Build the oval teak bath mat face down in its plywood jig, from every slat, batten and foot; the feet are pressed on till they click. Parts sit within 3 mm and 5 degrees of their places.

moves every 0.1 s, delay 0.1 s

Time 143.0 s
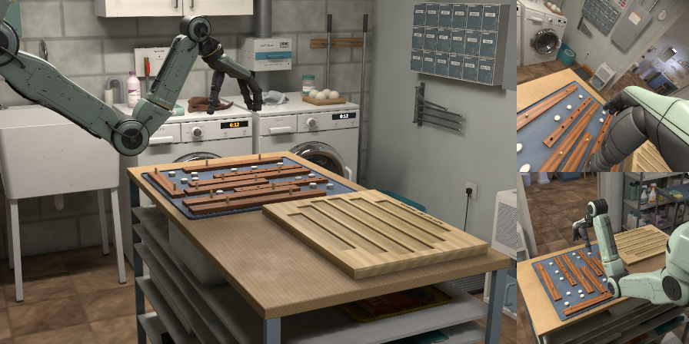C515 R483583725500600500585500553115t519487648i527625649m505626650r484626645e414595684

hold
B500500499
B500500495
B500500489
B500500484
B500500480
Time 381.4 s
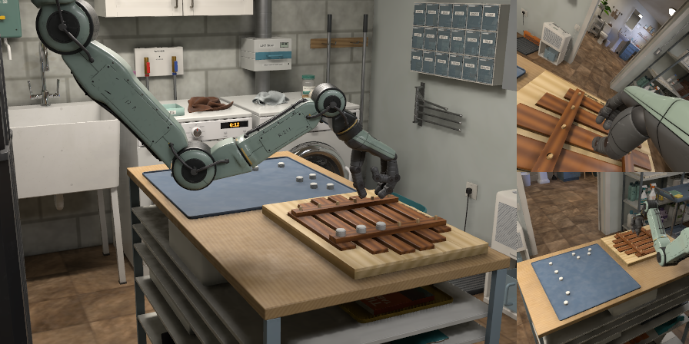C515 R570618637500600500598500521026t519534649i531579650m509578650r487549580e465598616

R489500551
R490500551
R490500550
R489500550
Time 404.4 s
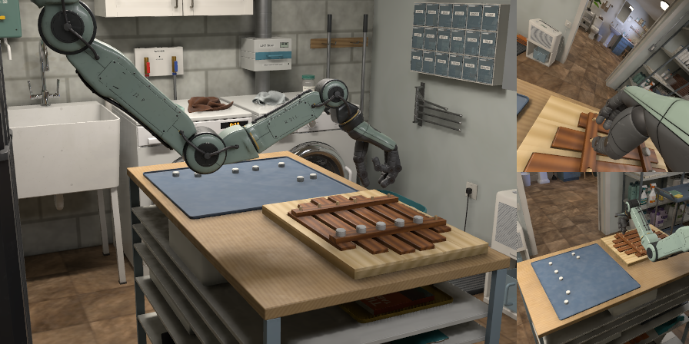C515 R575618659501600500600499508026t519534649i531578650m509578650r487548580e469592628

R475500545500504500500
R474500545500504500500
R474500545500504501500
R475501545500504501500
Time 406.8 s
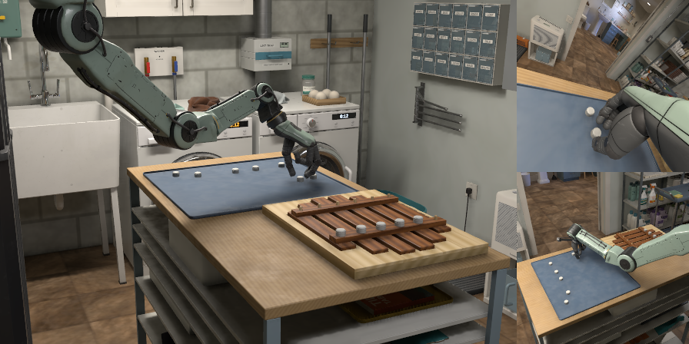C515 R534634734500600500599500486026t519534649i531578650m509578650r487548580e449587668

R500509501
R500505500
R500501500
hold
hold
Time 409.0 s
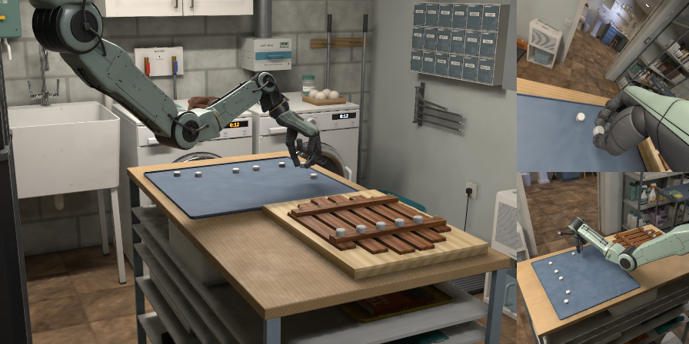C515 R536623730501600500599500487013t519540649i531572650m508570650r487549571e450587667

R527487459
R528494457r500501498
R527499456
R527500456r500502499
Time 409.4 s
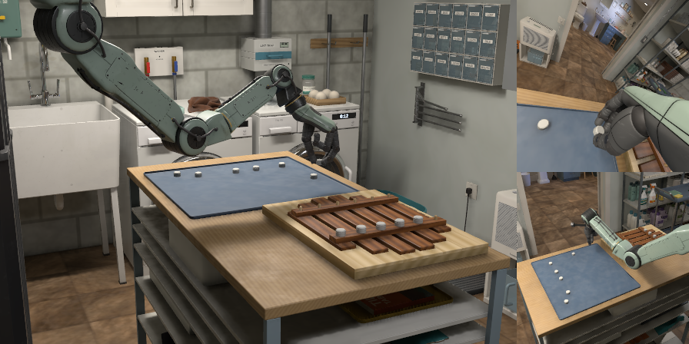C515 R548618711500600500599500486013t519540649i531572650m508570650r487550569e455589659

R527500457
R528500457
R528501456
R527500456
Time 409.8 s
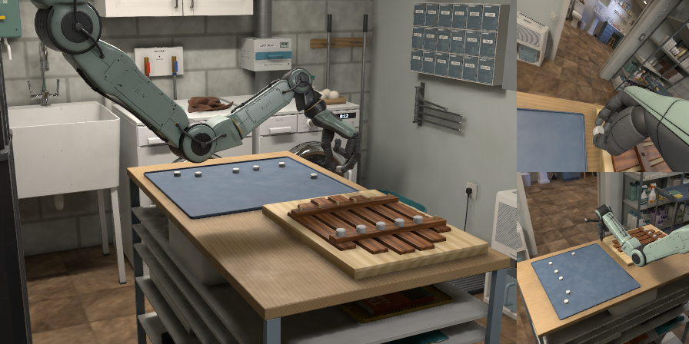C515 R560618692500600500599500487013t519540649i531572650m508570650r487552568e461591650

R527500457
R527500457
R527500457
R528499457
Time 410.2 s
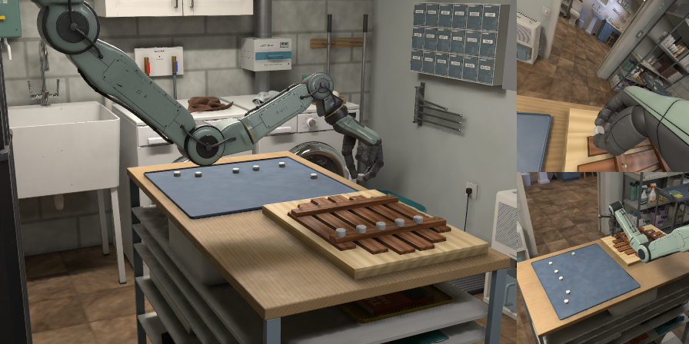C515 R572619672500600500599500487013t519540649i531572650m508570650r487552568e467590640

R527499457
R527500456
R527500457
R527500457
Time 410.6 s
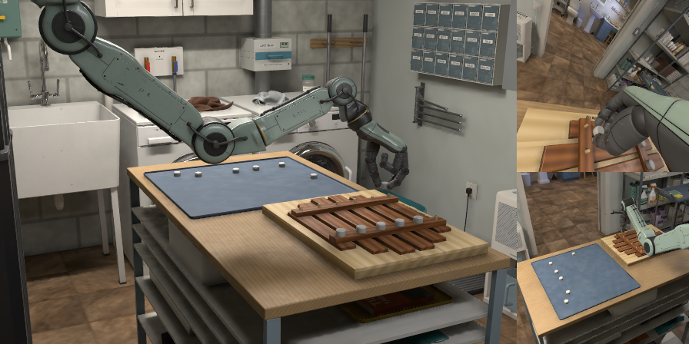C515 R584618652500600500599501486013t519540649i531572650m508570650r487552568e474586631

R528499456
R527499457
R527500457
R527501457
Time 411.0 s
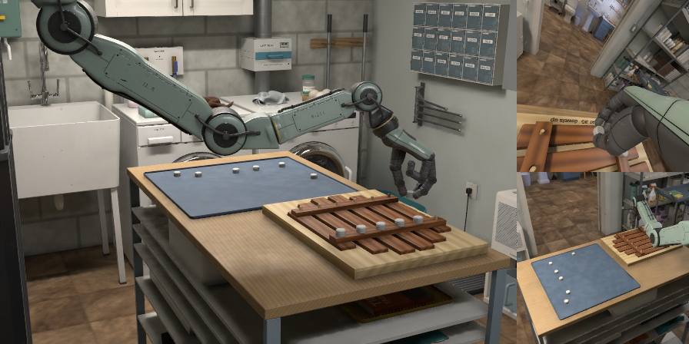C515 R597619633499600500599501487013t519540649i531572650m508570651r487552568e482579622

R524502463
R519504470
R511506483
R504507495t500511497m500493497r499500499
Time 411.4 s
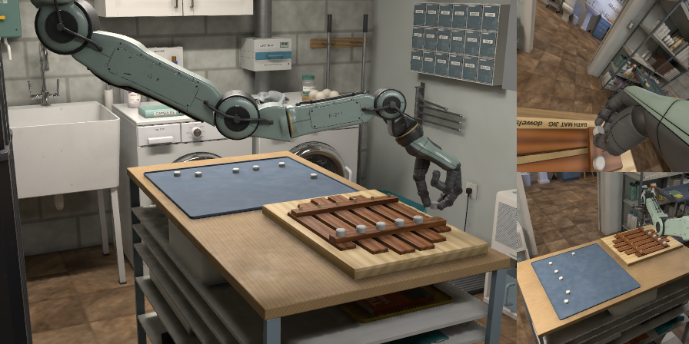C515 R606620617499600500599501486013t519540649i531572650m508570651r487552568e490568614

R500506500
hold
hold
hold
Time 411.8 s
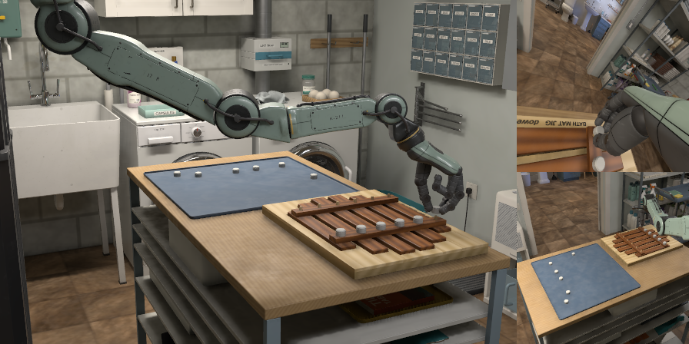C515 R606622617500600500599500486013t519539649i531572650m509570650r486552567e490567613

R500502500
R500505500
R500506500
R500506499
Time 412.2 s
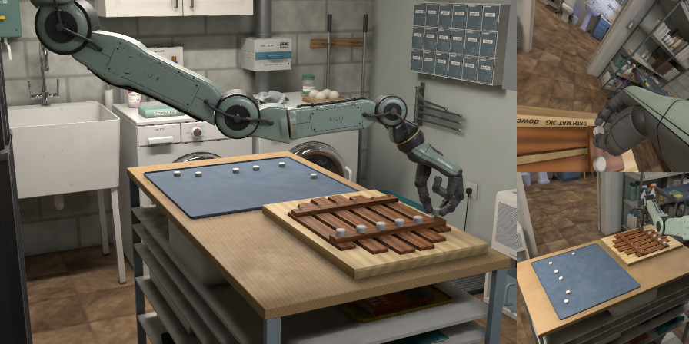C515 R607623617500600500599500486013t519539649i531572650m509570650r486552567e490567613

R500506499
R500505500
R500503501
hold
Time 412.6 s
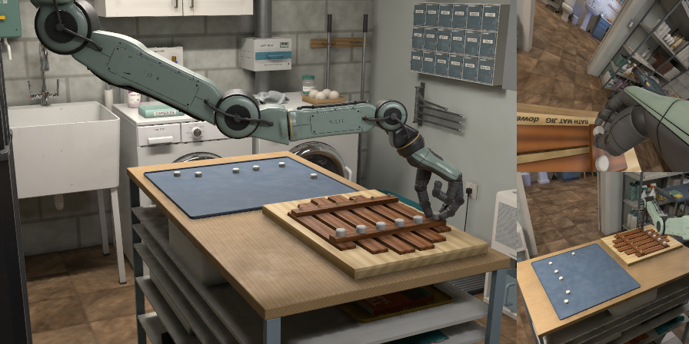C515 R607626617500600500599500486013t519539649i531572650m509570650r486552567e490567613

hold
Rt500509498i499495499m500495498
Rt500503499i500498499m500498499
Rt500499500i500501500m500501500
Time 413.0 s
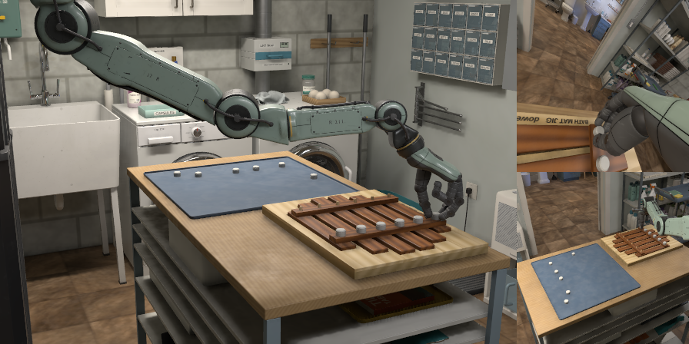C515 R607626617500600500599500486013t519539649i531572650m509570650r486552567e490567613

hold
Ri500501500m500501500
Rt500499500i500501500m500501500
Rt500497500i500503500m500503500
Rt500494500i500507500m500508500r500499504
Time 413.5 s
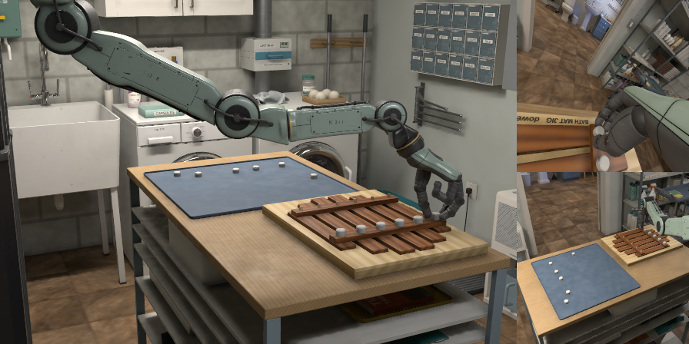C515 R607626617500600500599500486017t519537649i531574650m509572651r486552567e490567613

Rt501496500i499505500r500499506
Rt501499500i499502500m500504500r501499506
Rr501499507
Rr500499506
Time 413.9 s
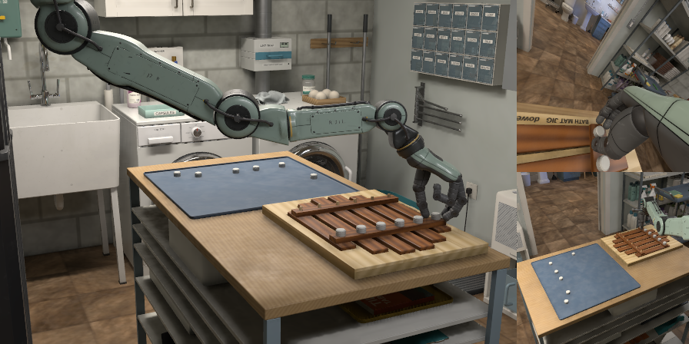C515 R607626617500600500599500486027t519533649i531579650m509579651r486550573e490567613

R500498500500500499500m499499500r500498505
R499490500500500496500r500499503
R500484500499500492500
R508486498498500488500
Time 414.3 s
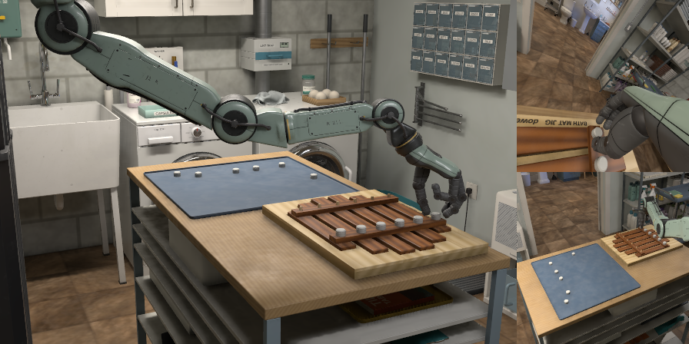C515 R607623617505600500599495486026t520533649i530578650m508578650r487548579e488570613

R515493497498500485500
R511501498499500490500
R504507499
R500511500
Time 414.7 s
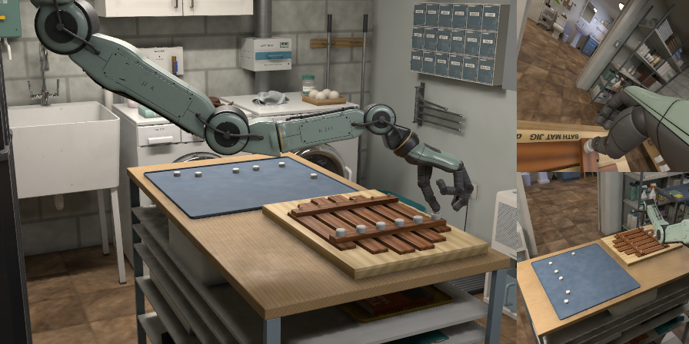C515 R612621616520598498597479487026t520533649i530578650m508578650r487548580e484576613

R498516500
R498521500t500498500m500500499
R498525500t499495501
R499525500t499492502
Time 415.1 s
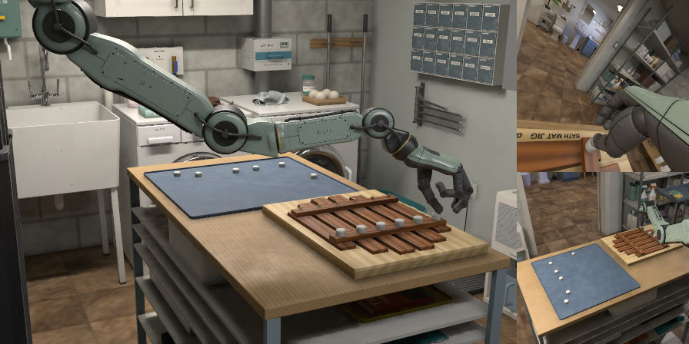C515 R611622616522598498597478487019t520541647i530578650m508578650r487548580e484576613

Rt499490502
Rt499487503
Rt499486503
R500522499t499485504
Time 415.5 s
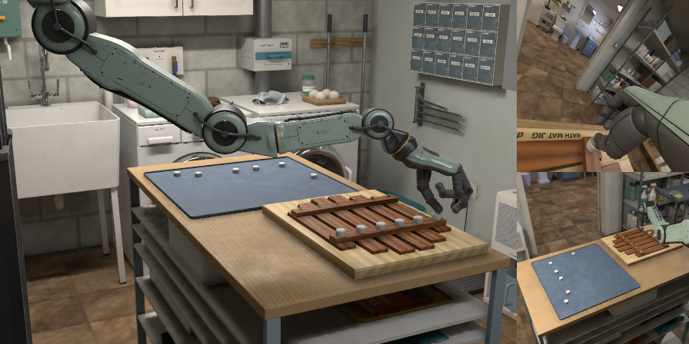C515 R611622616522598498597478487019t520541646i530578650m508578650r487548580e484576613

R499513499t499484504
R498504501t499483504
R493495511499499501500t499482504
R486490523499497501500t499484503
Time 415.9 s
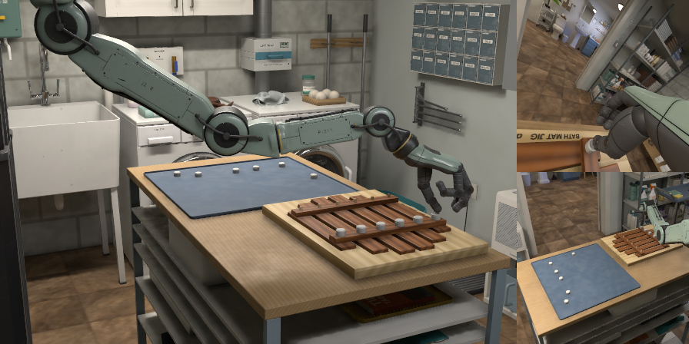C515 R611621616521598498597479487025t519534649i530578650m508578650r487548580e484577613

R480490536499493501500t500494501
R476494544500488501500t501507499
R475500546500486502500t501511498
R476501546500486503500
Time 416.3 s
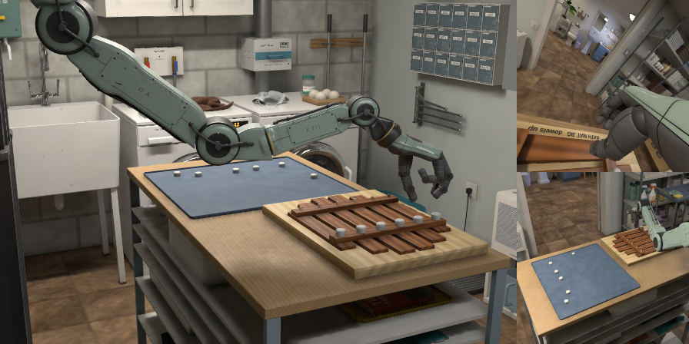C515 R602618633519598500598481500033t519527650i530578650m508578650r487548580e479584618

R476500546500486503500t500505499
R475500546500486503500
R475500547500486503500
R475500547500486503500
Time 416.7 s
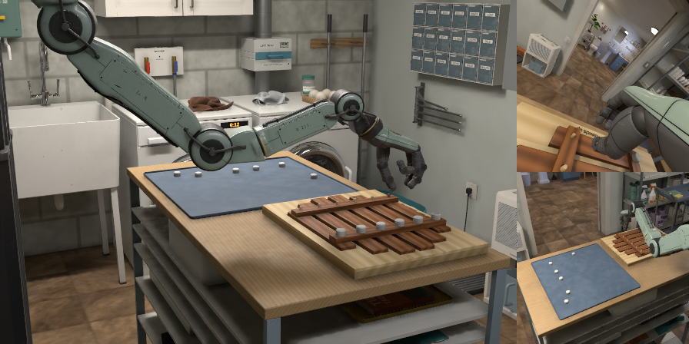C515 R591618654515599503597484521026t520534649i530578650m508578650r487548580e473588624

R475500546500486503500
R476500546500486503500
R476500546499486503500
R475500546499486503500
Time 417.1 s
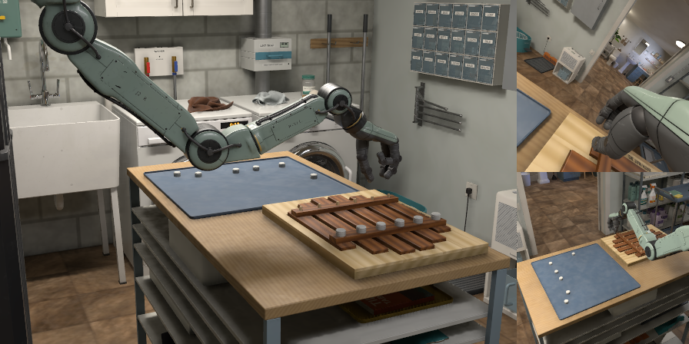C515 R580618675511599504590488541026t520534649i530578650m508578650r487548580e470590630

R475499547499486502500
R476500546499486502500
R476500546499486503500
R476500546499487503500
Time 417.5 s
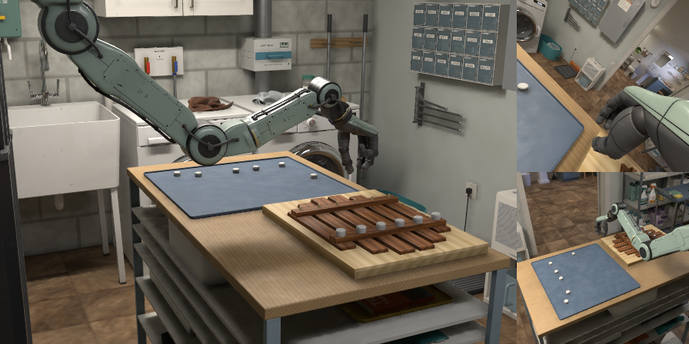C515 R569618696507600504580492560026t520534649i530578650m508578650r487548580e469589638

R475500546499487502500
R475500546499486502500
R475500546499486502500
R476500546499486501500
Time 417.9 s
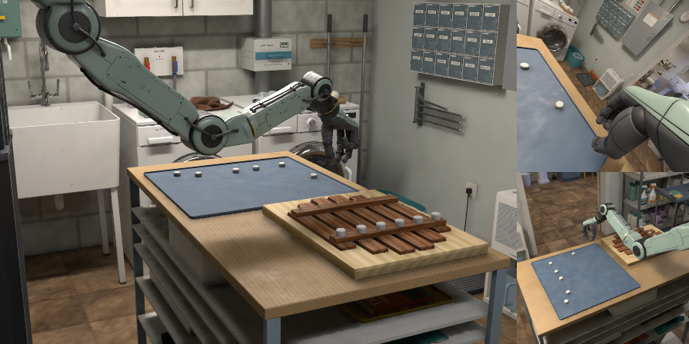C515 R558619717502600502565497576026t520534649i530578650m508578650r487548580e468585647

R476503546499486501500
R477508544499488501500
R481517536499492501500
R486523525500495501500
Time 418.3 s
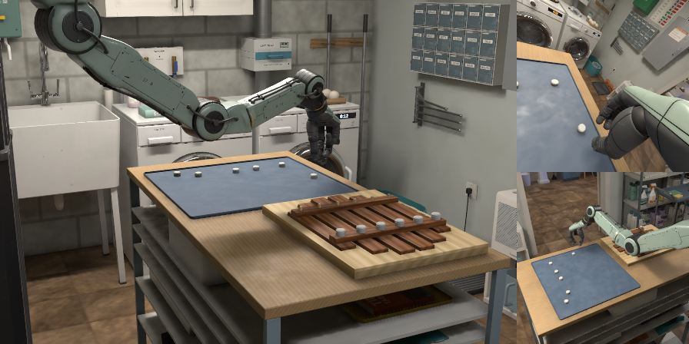C515 R547621737500600500549500587026t520534649i530578650m508578650r487548580e468579657

R493522512
R499516503
R500509499
hold
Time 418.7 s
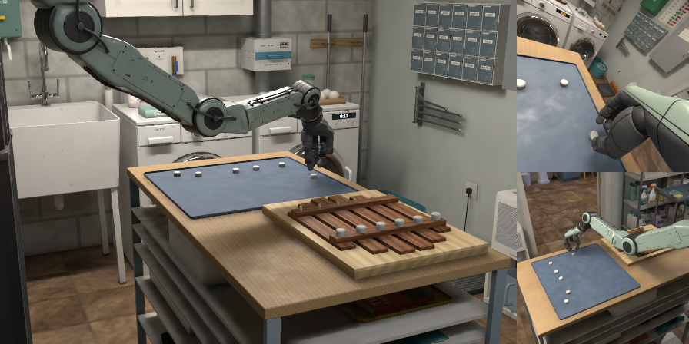C515 R545630742500600500547500588026t520534649i530578650m508578650r487548580e467577661

hold
hold
R500505500
R501510500
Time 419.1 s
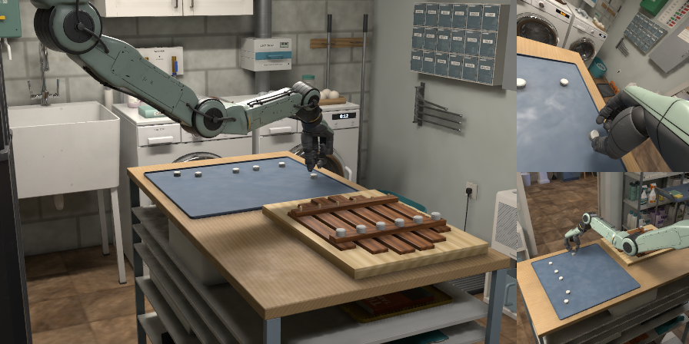C515 R545630742500600500547500588026t520534649i530578650m508578650r487548580e467577660

R501512500
R501510500
R500510500
R500509500
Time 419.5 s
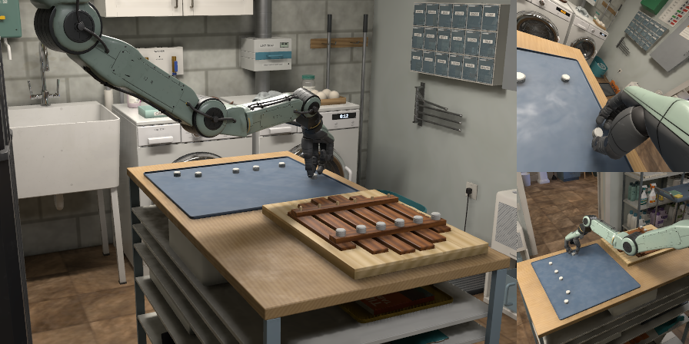C515 R545635742500600500547500588026t520534649i530578650m508578650r487548580e467577660

hold
R500501500
R500501500
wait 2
Rt500502500i500497500m500498500
Rt500505500i500494500m500496500
R500500500
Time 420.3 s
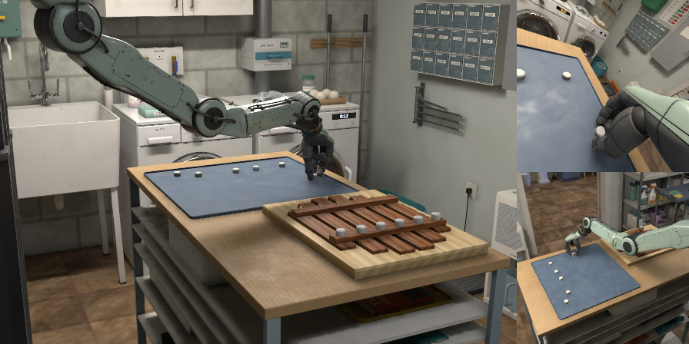C515 R545637742500600500547500588025t520534649i530578650m508578650r487548580e467577661

Rt500505500i500494500m500496501
Rt500505500i500494500m500496501
Rt500500499i500499500m500495500
Rt500503499i500497499m500499499
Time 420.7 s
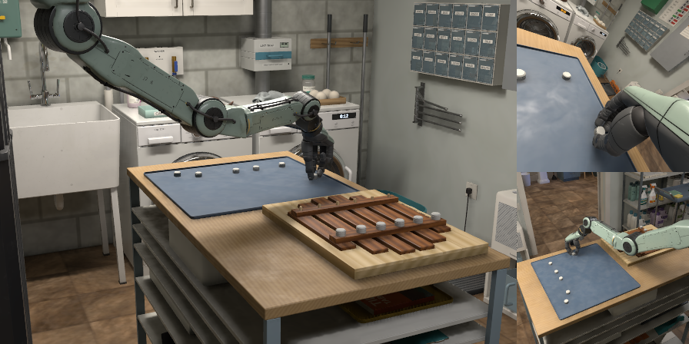C515 R545637742500600500547500588015t520538649i531572651m508573651r487548580e467577660

Rt500507498i499496498m500498498r500500499
Rt501511497i499495498m500498498r500500496
Rt501510498m500497499
R500497500r500500496
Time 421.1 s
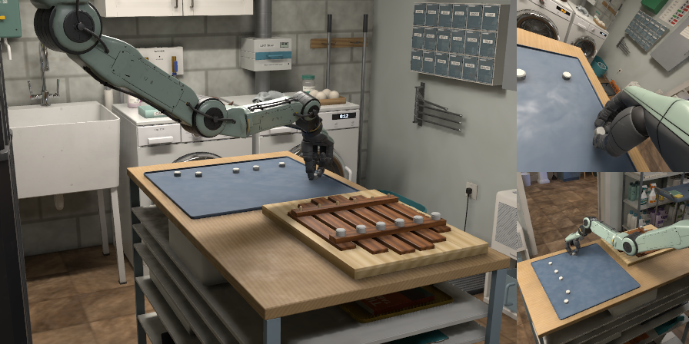C515 R545637742500600500547500588014t519538649i531570650m508572650r487549578e467577660

R500488500m500496499r500500497
R500477497r500500497
R498467488i499495499r500501497
R496464478t501510497r500501497
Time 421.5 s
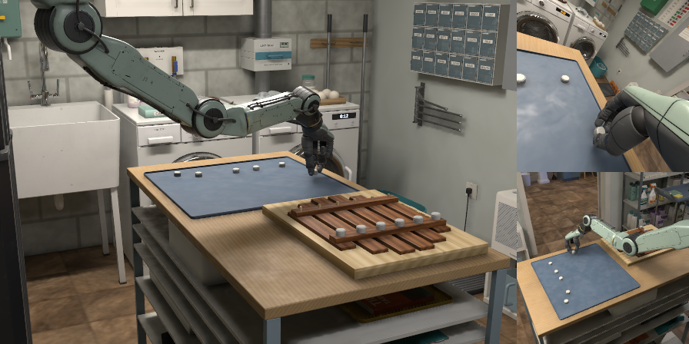C515 R545632741500600500547500588013t519539649i531571650m508572650r487549574e467578660

R495472465500498500500t501511497i499494498m500495498r500501497
R494482455r500501497
R493491449499497501500r500501497
R492497446499497501500r500501498
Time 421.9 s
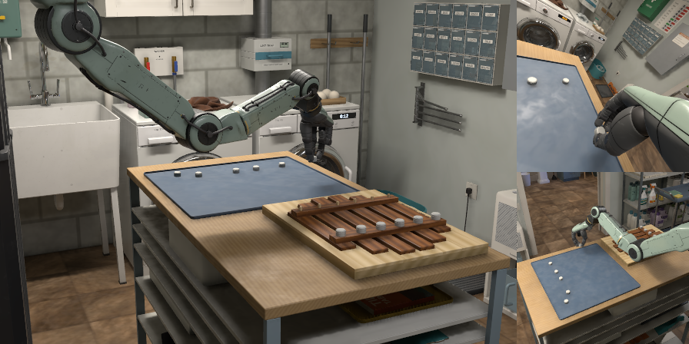C515 R543619727501600501546498589013t519540649i531571650m508572650r487550570e464587652

R492500445499497501500
R492501446499497501500
R492501446499497501500
R492502446499497502500
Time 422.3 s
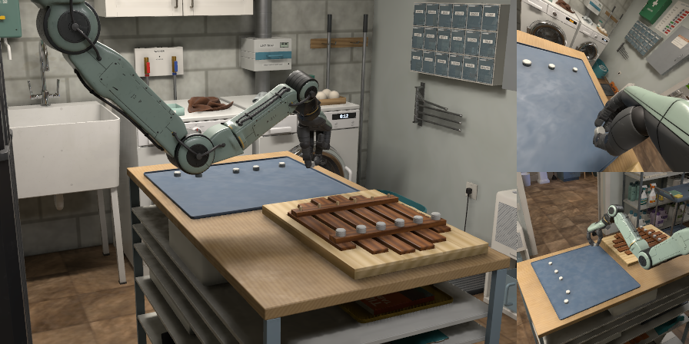C515 R539618703502600501541499591013t519540649i531571650m508572650r487551568e460596639

R492502446499497502500
R493501445499497501500
R493501445499497501500
R492501446
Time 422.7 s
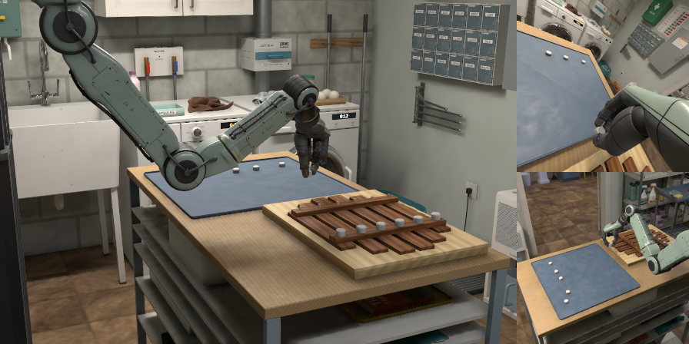C515 R535618679501600501537499593013t519540649i531571650m508572650r487551568e456602627

R492501446500498501500
R492501446500497501500
R492501446499497501500
R493502447499497501500
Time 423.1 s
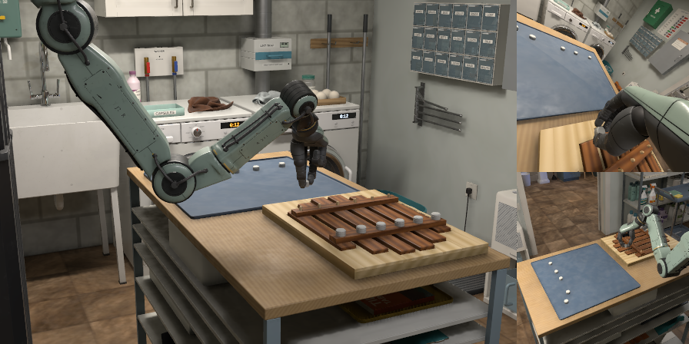C515 R531618655501600501534499594013t519540649i531571650m508572650r487551568e452606616

R494504454
R495506463499499501500
R497508480
R499509494
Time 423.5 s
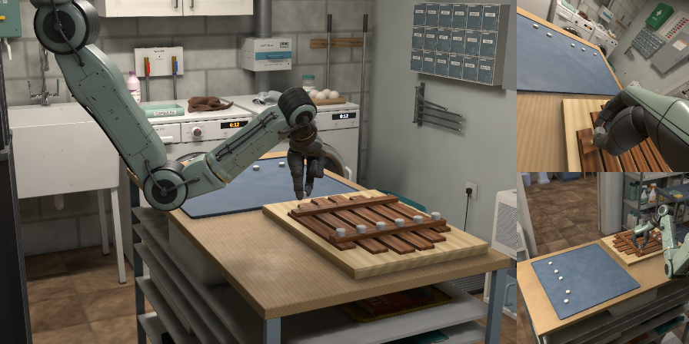C515 R528620635501600501531499595013t519540649i531571650m508572650r487551568e450608608

hold
hold
hold
R500503499
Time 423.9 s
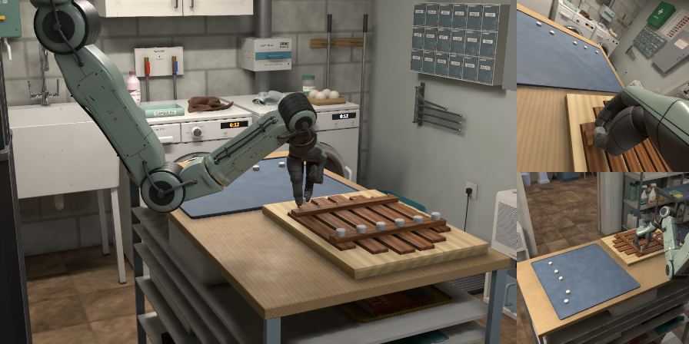C515 R528622634500600500531500595013t519540649i531571650m508572650r487551568e449608607

R499506499500499500500
R499506500
R500505500
R500506500
